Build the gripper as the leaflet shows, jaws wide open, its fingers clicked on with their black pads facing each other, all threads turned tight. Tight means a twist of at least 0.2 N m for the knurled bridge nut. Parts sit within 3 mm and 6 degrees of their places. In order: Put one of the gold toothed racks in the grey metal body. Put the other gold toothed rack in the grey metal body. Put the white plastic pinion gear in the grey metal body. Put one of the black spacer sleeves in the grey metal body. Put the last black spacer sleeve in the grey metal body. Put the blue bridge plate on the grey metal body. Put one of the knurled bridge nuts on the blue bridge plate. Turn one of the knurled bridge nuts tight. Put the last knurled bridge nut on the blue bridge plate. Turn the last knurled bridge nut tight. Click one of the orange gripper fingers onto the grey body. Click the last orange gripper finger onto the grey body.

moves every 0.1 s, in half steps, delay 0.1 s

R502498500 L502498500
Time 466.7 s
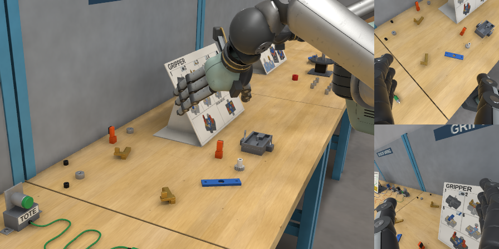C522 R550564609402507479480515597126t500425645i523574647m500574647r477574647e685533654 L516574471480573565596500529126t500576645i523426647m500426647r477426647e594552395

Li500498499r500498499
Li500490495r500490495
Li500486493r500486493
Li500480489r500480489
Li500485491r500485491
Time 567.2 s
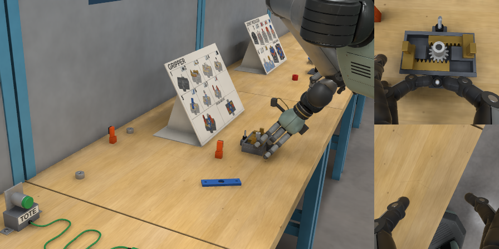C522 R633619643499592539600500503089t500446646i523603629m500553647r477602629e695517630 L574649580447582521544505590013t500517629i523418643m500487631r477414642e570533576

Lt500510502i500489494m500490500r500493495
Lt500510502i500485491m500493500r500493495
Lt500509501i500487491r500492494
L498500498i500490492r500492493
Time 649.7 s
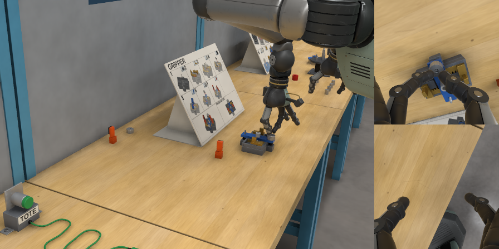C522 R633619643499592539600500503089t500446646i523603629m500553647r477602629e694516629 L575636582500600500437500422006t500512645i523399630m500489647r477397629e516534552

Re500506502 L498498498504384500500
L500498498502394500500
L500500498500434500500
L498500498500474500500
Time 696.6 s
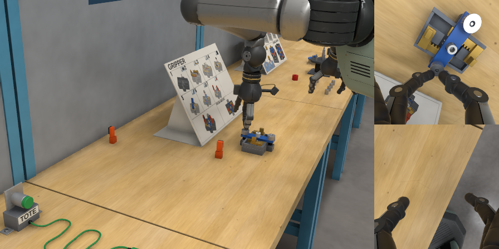C522 R633619643499592539600500503089t500446646i523603629m500553647r477602629e695516630 L555635592499600500516500401005t500512645i523399630m500489647r477399630e509536543

hold
hold
L500500496500500500500
hold
L500500498
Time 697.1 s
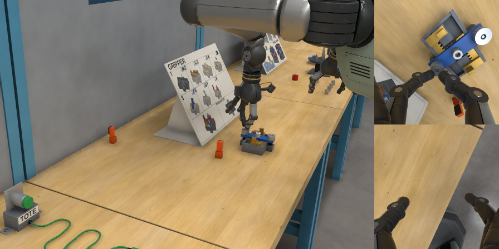C522 R633619643499592539600500503089t500446646i523603629m500553647r477602629e695517629 L555635592499600500535500406005t500512645i523399630m500489647r477399630e508537543

L500510498
L500520498500508500500
L500516498500550500500
L502512496498594500500
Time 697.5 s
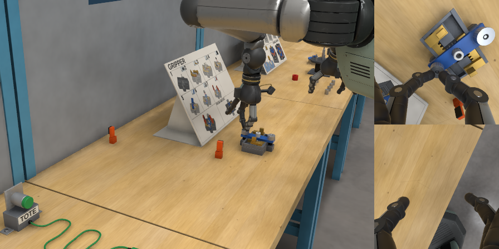C522 R633619643499592539600500503089t500446646i523603629m500553647r477602629e695517630 L555637592499600500529500404004t500513645i523399630m500491645r477399630e509537543

L500512496496616500500e509482511
L500510496496616500500e507480512
L500510494496618500500m500498502e507480510
L500510494498618500500e507482508
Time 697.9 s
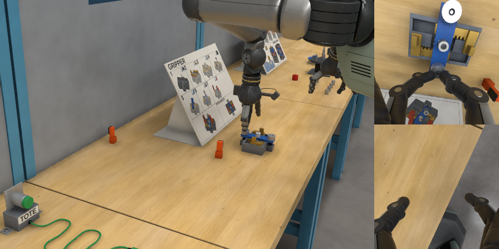C522 R633619642499592539600500503089t500446646i523603629m500553647r477602629e695516630 L555637592500600500458500409004t500513645i523399630m500491645r477399630e510533544

L498510494498620500500m500497503e511484511
L498510494496618502500e509486511
L496510494496620502500e509480511
L496510494496620500500t500498499m500496503e511478511
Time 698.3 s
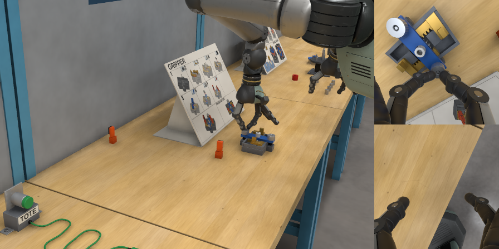C522 R633619642499592539600500503089t500446646i523603629m500553647r477602629e695517630 L556637592500600500401500485004t500513645i523399630m500491645r477399630e512527546

L494510494496620500500e509480509
L494510494498620502500t500499500m500495504e513478511
L494510494498618502500
L492510494498618502500m500495504
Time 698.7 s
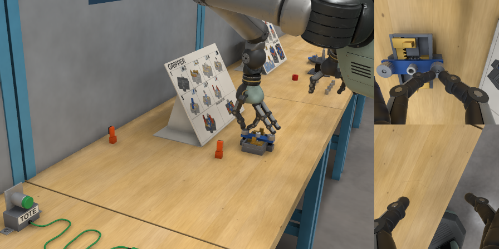C522 R633619643499592539600500503089t500446646i523603629m500553647r477602629e695517630 L556637592500600500418500558003t500512645i523399630m500491645r477399630e513522547

L492510494498622502500m500494504e509496509
L492512496498620502500e506500506
L490512495498620502500m500494503e506504506
L490512497498620502500m500493503e500506502
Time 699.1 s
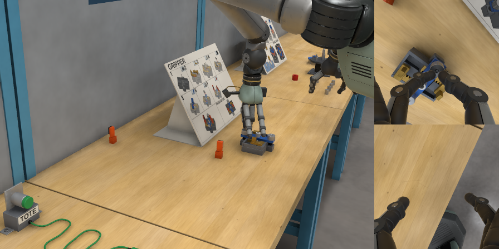C522 R633619643499592539600500503089t500446646i523603629m500553647r477602629e695517630 L556637591500600500492500600003t500512645i523399630m500491646r477399630e515519549

L490512497498618502500e502510504
L492512499498612502500e502510504
L494510500500570502500m500492504e500510502
L494510500502526500500t500501500
